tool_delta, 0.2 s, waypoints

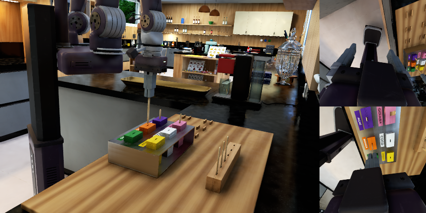R -24 183 821, -1 100 1, 88 1 -47, 1. L -71 67 1316, 0 100 0, 54 0 -84, 94. Base. Camera 404, 1 27 96, 100 -6 0

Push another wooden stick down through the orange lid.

R499500505499499501499 L500501500 B500500500
